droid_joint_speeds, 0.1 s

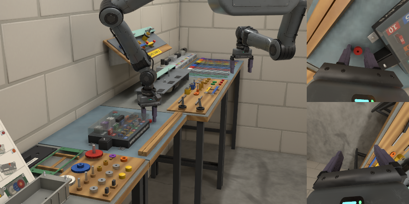R joints 13 0 -4 88 3 -101 2, 504 -218 175, 0 0 -100, 0 100 0, 94. L joints 43 60 -106 96 -32 -26 121, 254 352 15, -1 -1 -100, -11 99 -1, 41. Torso joints 680. Base. Camera -1393 677 610, 94 -20 -29, -21 -98 0

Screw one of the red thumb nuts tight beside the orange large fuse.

[0.00, 0.00, 0.00, 0.00, 0.00, 0.00, 0.00, 0.00, -0.01, -0.01, 0.02, -0.01, -0.01, 0.00, 0.05, 0.57, 0.000, 0.000, 0.000, 0.00]
